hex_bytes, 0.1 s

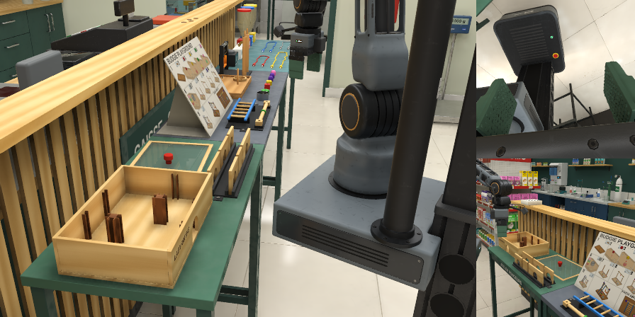R 188 312 1284, 0 100 0, 56 0 83, 94. Base. Camera 600, 0 41 91, 100 -1 0

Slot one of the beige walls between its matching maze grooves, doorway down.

80F7B08408008008556CF800800800
